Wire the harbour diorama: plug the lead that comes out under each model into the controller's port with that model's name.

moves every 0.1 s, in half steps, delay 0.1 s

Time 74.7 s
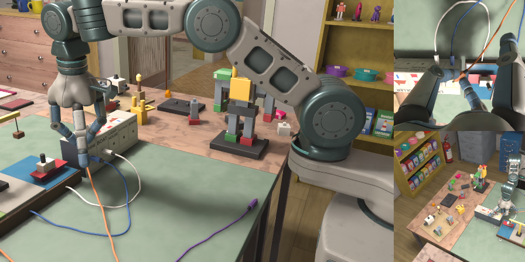C525 R437589429497600508406500465006t500488657i608500651m500513657r387500648e509521409

R500502500t500503499i501500499m500495498r499500499
R500506503i502500498m500496498r497500498
R500506503t500502499i503500498r496500497
R501506502i504500497m500497499
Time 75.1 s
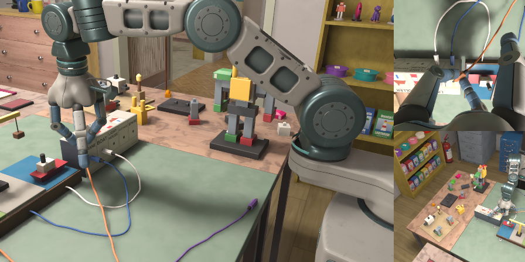C525 R437589429497600508406500465006t500488657i609500649m500513657r386500647e509521409

R501510502i504500497r496500497
R500512503t500502499i505500497m500498499r496500497
R498512501t500501500i504500497
R498512501i504500497r497500498
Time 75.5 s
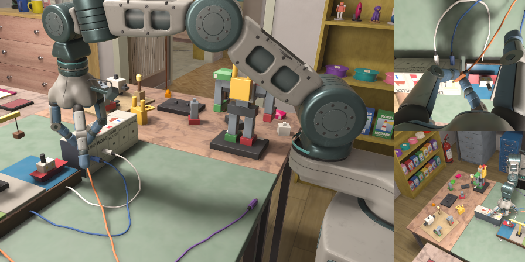C525 R437590429496600508406499465006t500487657i615500646m500513657r382500643e509521409

R500512503i503500497
R502512503i504500496m500499500r498500498
Ri503500497
R500512503i501500499
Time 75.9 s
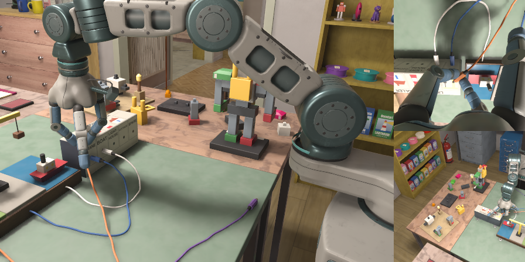C525 R437590429496600508406499465007t500487657i619500642m500513657r380500641e509520410

R498512501
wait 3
R498514501i501500500
hold
hold
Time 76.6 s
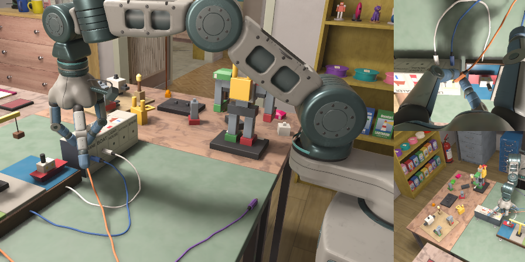C525 R437590429496600508406499465007t500487657i620500642m500513657r379500641e509521409

hold
R502514503i501500499m500499500r499500499
R501514502
hold
R498514501
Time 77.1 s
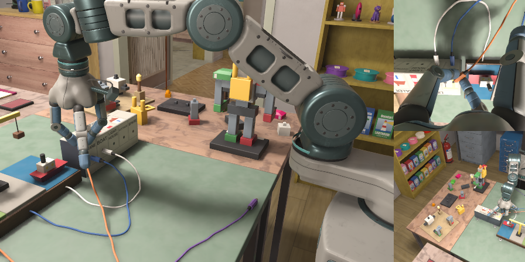C525 R437590429496600508406499465007t500487657i621500641m500513657r378500640e509520410

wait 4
R498514501
hold
hold
R501514502
hold
hold
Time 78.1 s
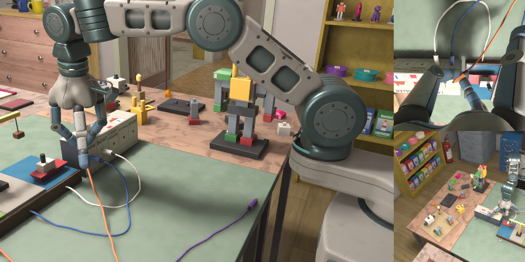C525 R437590429496600508406499465007t500487657i621500641m500513657r378500640e509520410

R498514501
hold
hold
R500516503
hold
R498516501
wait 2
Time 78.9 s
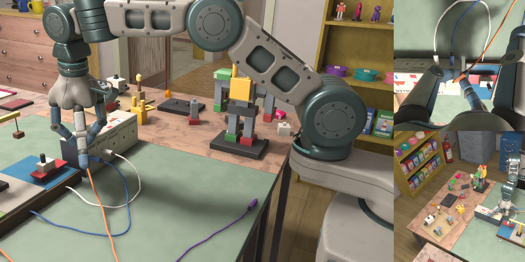C525 R437590429496600508406499465007t500487658i621500641m500513657r378500640e509521410

R501516502
hold
hold
R498516501
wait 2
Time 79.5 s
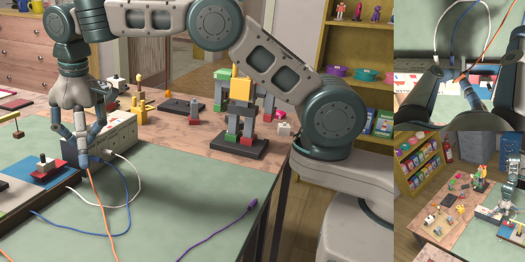C525 R437590429496600508406499465007t500487657i621500641m500513657r378500640e509520410

hold
hold
R498518501
hold
hold
R502516503
R501516502
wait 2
R498510501
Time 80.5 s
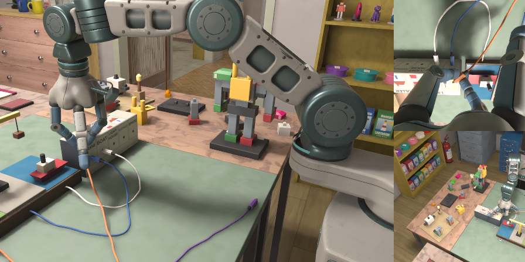C525 R437590429496600508406499465007t500487657i621500641m500513657r378500640e509520410

R500502500
hold
R502504499
R502508499i501500499
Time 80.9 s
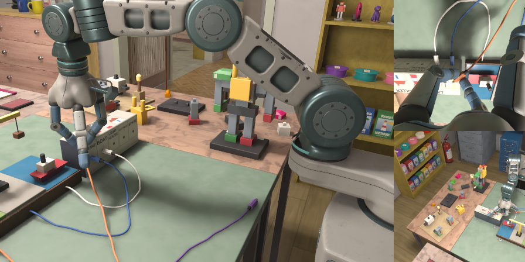C525 R437590429497600508406500465007t500487658i621500641m500514657r378500640e509520409

R499510498
R499510498
R499510498
R500510500
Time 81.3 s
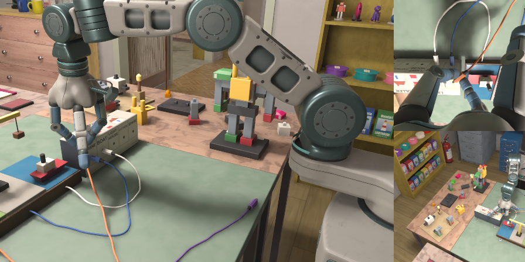C525 R437590429496600508406499465007t500487658i622500640m500513657r378500640e509520409

R503510500
hold
R500510500
hold
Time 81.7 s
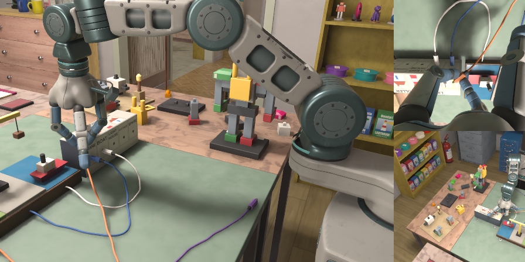C525 R437590429496600508406499465007t500487658i622500640m500514657r378500640e510520409

hold
R500508500t500503499m500497499
R502504499t500503498i498500501m500495498r502500501
R506494498502498499500i497500502r503500502
R510486498502494499500t500503498i496500503r504500503
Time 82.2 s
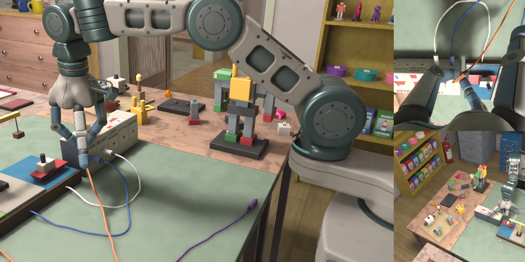C525 R437590429497600508406500465007t500487657i621500641m500514657r379500641e509520409

R521484502503486500500i494500505r506500505
R530490511504478502500
R535494515505470504500i494500504r506500504
R536496516508466504500e551468520
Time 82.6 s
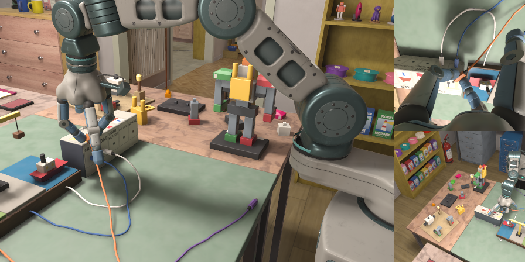C525 R442587430494599510411500454007t500487657i615500646m500514657r385500646e514515410

R537498521508466504500e552470522
R539502531505466504500
R538508547502466503500
R539512563501466502500
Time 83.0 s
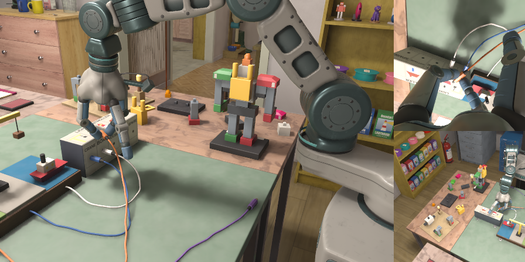C525 R450587435488598513426500433007t500487657i612500648m500514657r389500648e525508414

R542514573501466502500
R541514576501464502500
R538514576501466502500
R536518572501468502500
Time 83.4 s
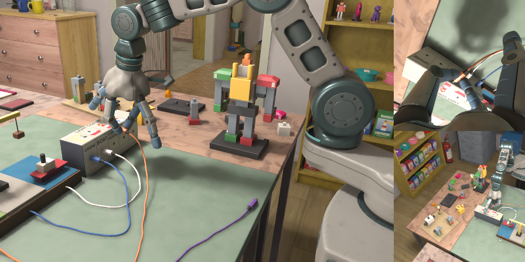C525 R458590451484598511446500416007t500487657i611500648m500514657r389500648e534505424

R522530553500478500500
R507540531498488497500
R495538513
R495528506499500498500
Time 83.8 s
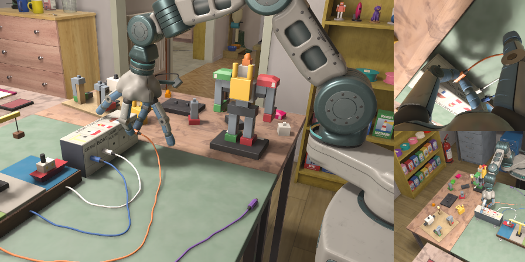C525 R462597460483598508459500409007t500487657i611500648m500514657r389500648e537507431

R498514501499500498500
hold
hold
hold
R498508501499500496500t500504498m500492496
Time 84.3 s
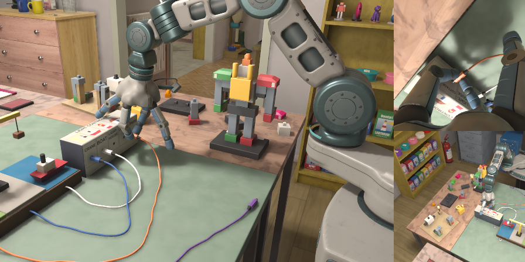C525 R461599461484598507459500409007t500487657i611500648m500514657r386500646e535509432

R498516504498500494500t500508496i499500501m500486493r502500502
R498520504t500513493i497500502m500479488r504500503
R500518503t500517490i495500503m500475484r507500504
R500514500t500518489i493500504m500473482r507500505
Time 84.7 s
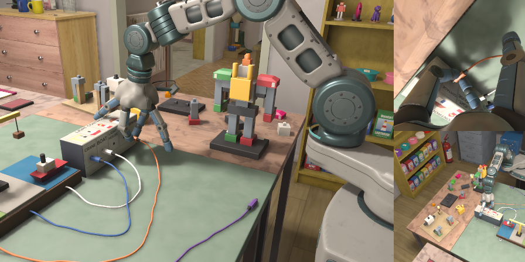C525 R461602461485599507459500409005t500488657i610500649m500512657r383500644e533510433

Rt500518489i494500504m500472481
R503510500i495500503r507500505
Ri494500503r507500505
Rt500514492m500478486
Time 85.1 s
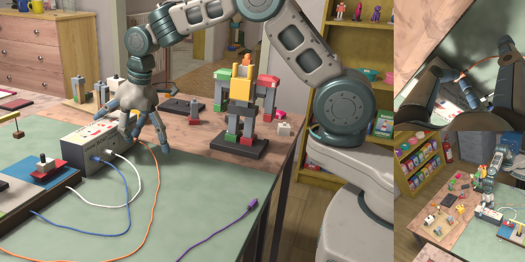C525 R460602462484598507459500409004t500489656i603500653m500512657r383500644e533510433

Rt500510495i499500501m500483490
Rt500506497i504500498m500489494
Rt500504498i508500496m500491496r505500504
Rt500505498i508500495r504500503
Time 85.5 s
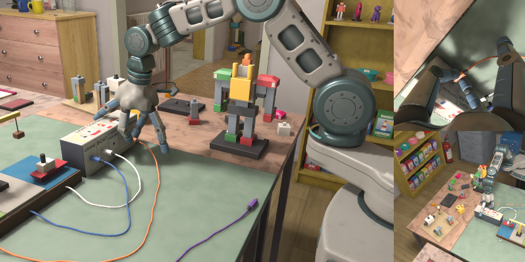C525 R460602462484598507459500409005t500488657i602500653m500512657r383500644e533510433

Ri507500496
R502508499i505500497
R500508497t500505498i505500497m500492496r504500503
R502510496i504500497r503500503
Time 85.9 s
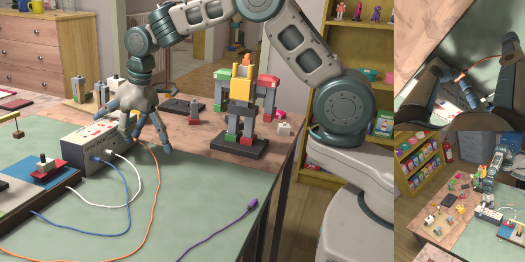C525 R460603462484598507459500409006t500488657i611500648m500512658r382500643e533511433

R502508496
hold
Ri502500499r503500502
Rr502500501
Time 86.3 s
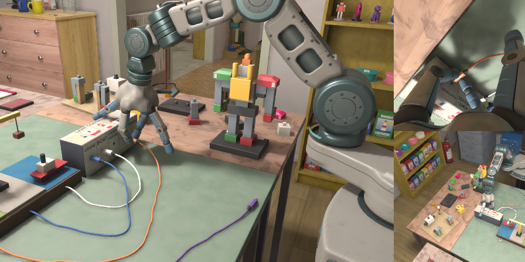C525 R460603461484598507458500409006t500488657i614500646m500512658r379500641e533511433

R500506497498500494500
R494504499496506491500r505500504
R489500498494510487500i501500499r504500503
R488500501494510487500
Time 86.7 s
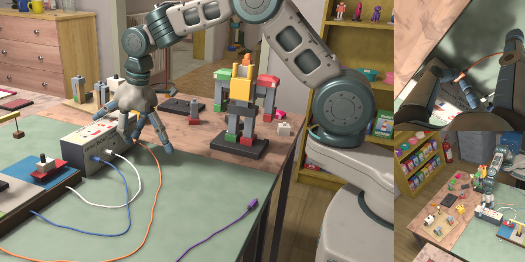C525 R460603461487599506456500410006t500488657i616500645m500512658r379500641e531511433

R492502503
R492500503497504495500
R493498505497502492500
R492498506495494489500
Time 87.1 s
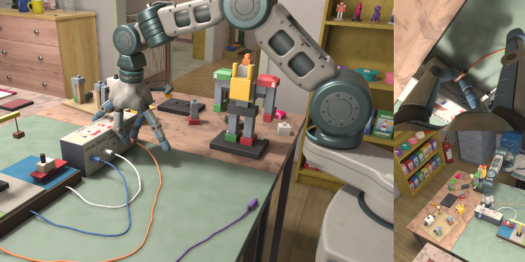C525 R459603461493600504452500412006t500488657i616500644m500512658r381500642e527515433

R490498507494484487500
R491498509495480489500
R492498506497484492500
R494498502500498500500
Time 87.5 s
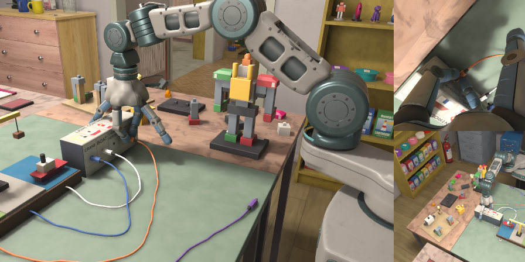C525 R458602462501600500462500408006t500488657i617500644m500512658r382500643e522520435

R494500499503508508500
R494500499503508508500
hold
hold
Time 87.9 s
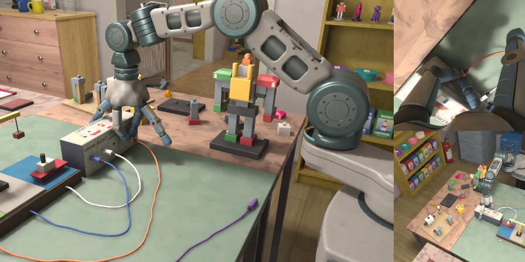C525 R458602462499600501459500409006t500488657i617500644m500512658r382500643e523519434

hold
Ri499500500r501500501
Rt500503498m500494497
R497500502t500501499i501500500m500498499r500500501
Rt500499500i501500500m500501500r500500499
Rt500497500m500503500r499500499
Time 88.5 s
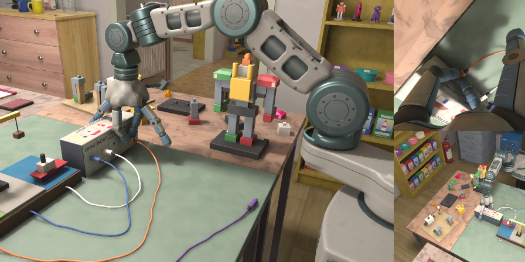C525 R458602462498600501459500409007t500487657i617500644m500513658r381500643e523519434

Rt500495500m500505500r501500500
Rt500495500i503500497m500505500r501500501
Ri505500495r496500497
Rt500499500r495500496
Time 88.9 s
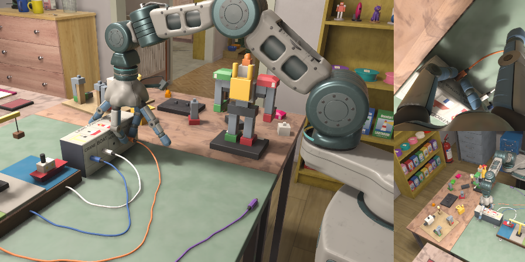C525 R457602462498600501459500409017t500482657i618500643m500518658r381500643e523519434

R500500500501500502500i504500496
R502502499505500511500i503500497
R506504498509500520500
R508506497510500525500r499500499
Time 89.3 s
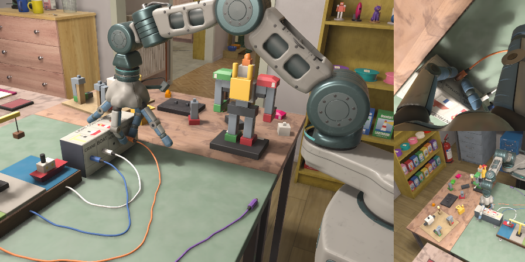C525 R457603462493600503459500409018t500481657i623500639m500519658r377500639e525517434

R506508498510500525500
R503506498508500514500
hold
hold
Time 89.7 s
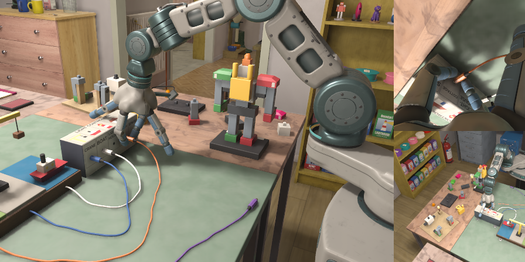C525 R458604462480597510459500409018t500481657i624500638m500519658r376500639e533510433

hold
Rt500505500m500494500
hold
Rt500505500m500494500
Rt500505500m500494500
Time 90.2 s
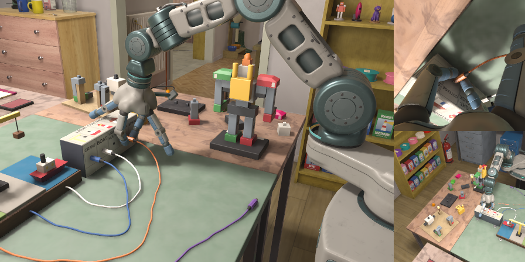C525 R458604462480597510459500409011t500485658i624500638m500515658r376500639e533510433

Rt500505497i499500501m500491495
Rt500514491i495500504m500478485r503500502
Rt500522485i493500506m500466474r506500505
Rt500523484i493500505m500464472r507500506
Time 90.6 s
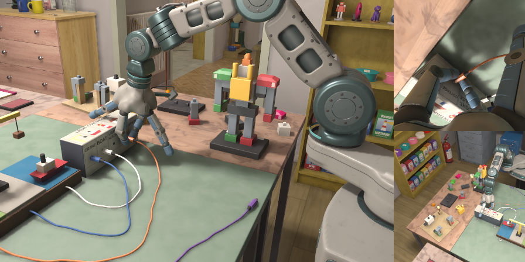C525 R458604462480598509459500409007t500487657i623500639m500513658r377500639e533510433

Ri493500505m500465473r507500505
R498498501i493500505r507500505
R497498502t500522486i493500505r507500505
R492498503i493500505r507500505
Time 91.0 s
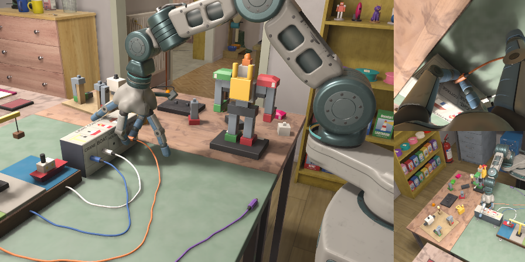C525 R458604462480598509459500409005t500488656i614500646m500512657r384500644e533511433

R491500504499500498500i493500504r507500505
R487500506498500497500i493500504r507500505
R483500507498500497500i493500504r507500505
R483502507
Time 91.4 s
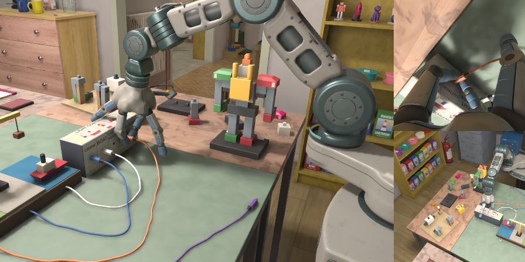C525 R458604462482598508459500409005t500488656i606500651m500512657r386500646e531512433

R481502508502500503500i495500503r507500505
R483504507504500509500t500521486i495500503r507500505
R486504508505502511500r507500505
R487502506505502511500
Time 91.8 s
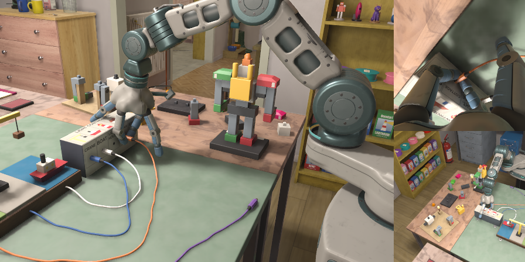C525 R457604463480597509459500409005t500488656i600500655m500512657r388500648e531512433

R487502506504500509500
R492500503502500506500t500522486r506500504
R496498501498500501500
R500498500499500498500
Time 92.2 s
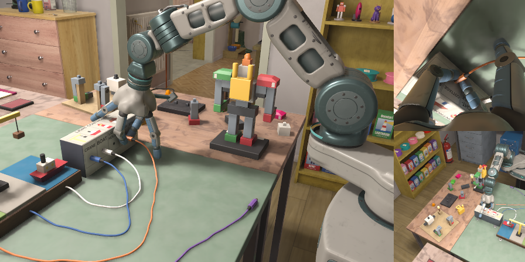C525 R457604463476596511459500409005t500488655i597500656m500512657r388500648e533510433

R503498498499500498500
R503498498
hold
hold
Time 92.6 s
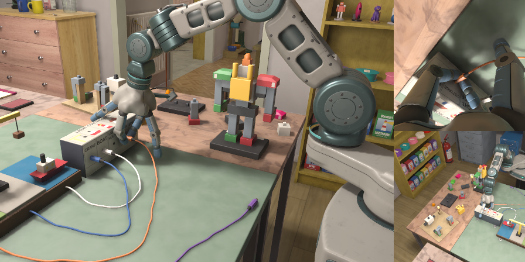C525 R457604462477597510459500409005t500488656i597500656m500512657r387500648e533510433

R502498499
R500498500t500517490m500473481r504500503
Rt500506497m500490495r501500501
Rt500499500m500501500r501500500
Rt500497500m500503500r500500499
Rt500495500m500504500
Rm500503499r501500501
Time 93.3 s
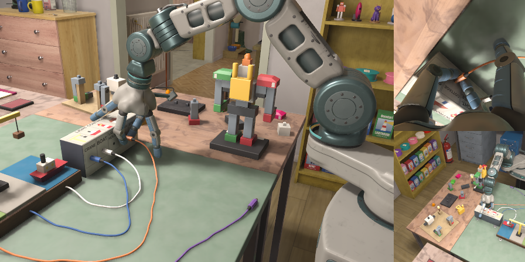C525 R457604462477597510459500409011t500485656i597500656m500515657r386500647e533510433

Rt500498500i503500498m500504500r499500500
Rt500499501i515500492r495500496
Rt500499501i515500491m500503500r493500495
R503490498t500498501i515500491r494500495
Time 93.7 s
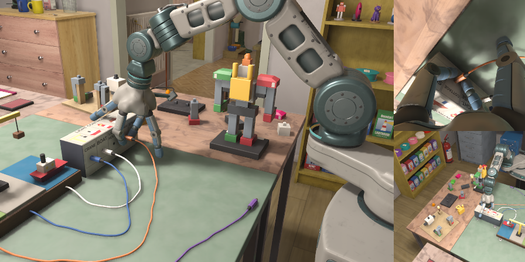C525 R457604462477597510459500409018t500482657i605500652m500519657r384500645e533510433

R511476495499502498500i509500493m500501500r495500495
R524458488499506496500i506500495r496500496
R539448482497510492500t500499500i506500495
R556452468494518492500i505500495r498500498
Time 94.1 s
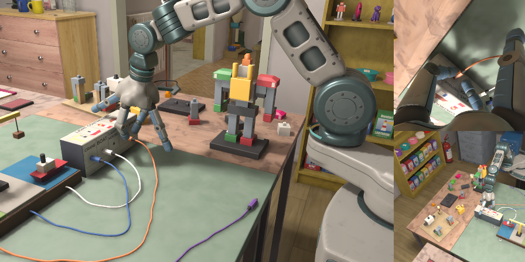C525 R460598461479597510456500410021t500480657i617500644m500520657r378500640e536508432

R567464460494528492500i505500495
R566480459497534492500i504500496r499500499
R559496459498536494500
R555504459498536497500
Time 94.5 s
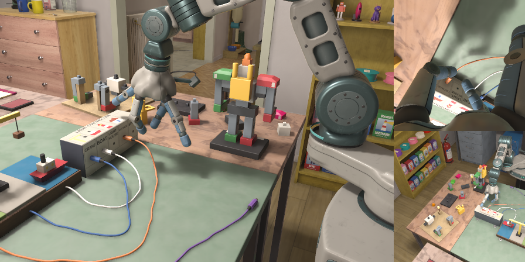C525 R474591453486598511439500421021t500480657i623500639m500520657r376500639e546500426

R555506459498536497500i501500499
R553506460498538497500
R550508460498538497500e535490488
R551508462497536500500e536490489
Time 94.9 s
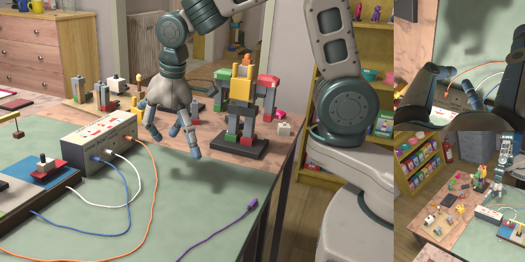C525 R485593444490599513419500441021t500480657i624500638m500520657r376500638e553496421

R554506462497536500500e535488488
R553506460498536497500
R553508460498536497500
R553508460496536498500
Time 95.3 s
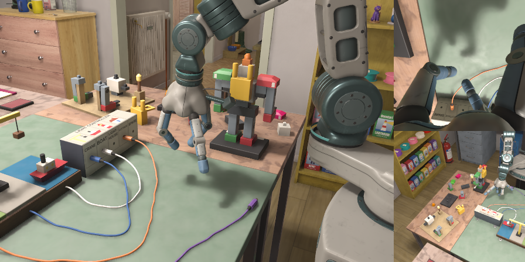C525 R497594436495599514406500465021t500480657i624500638m500520657r376500638e561494419

R553506460496536498500
R551506462497536500500
R553506460497536500500
R553506460497536500500
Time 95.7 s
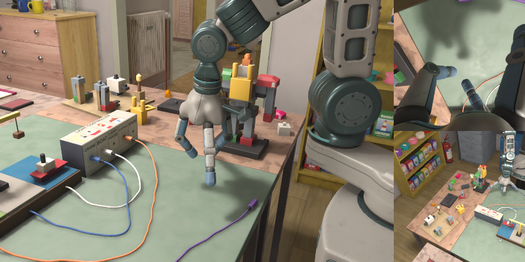C525 R508596428498599513400499491021t500480657i624500638m500520657r376500638e568492416

R554506462496536498500
R552506463496538498500e537502511
R551506462497538500500e537502518
R554508462497536500500e535500519
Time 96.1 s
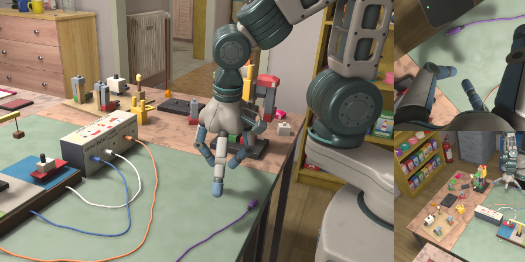C525 R519597419502599511402500518021t500480657i624500638m500520657r376500638e577492416

R553508460497536500500e534498518
R551506462496536501500e531500517
R549506466496534501500e530500515
R539504472497526500500
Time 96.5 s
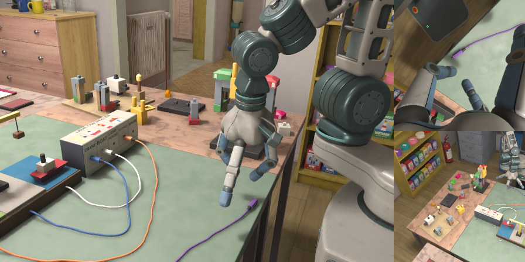C525 R531599411504600509410499543021t500480657i624500638m500520657r376500638e584492420

R526504482497518500500
R510502490
R503500498
R500500500500500500500
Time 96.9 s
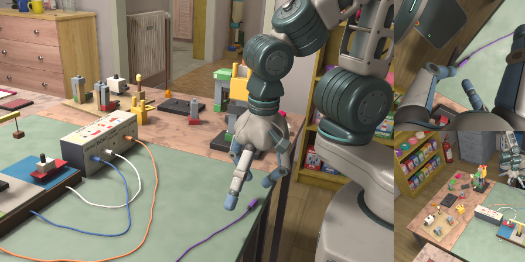C525 R536599408505600507415500553021t500480657i624500638m500520657r376500638e588492422

hold
hold
R498508497
R495518493t500503499i498500502m500495498r501500501
R492534489t500499500i501500500m500501500r500500499
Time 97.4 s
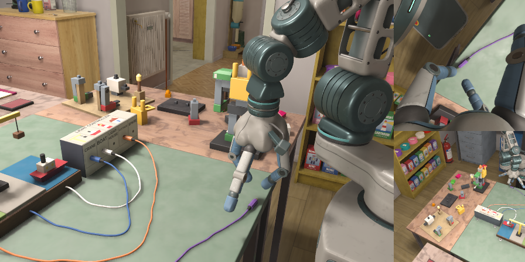C525 R535600407504600507415500553021t500480657i624500638m500520657r376500638e587492422

R491546487t500502499i499500502m500496498r501500500
R494544492t500504499i494500505m500494498r505500504
R498536497t500504498r506500505e470508489
R500526500i493500506r506500505
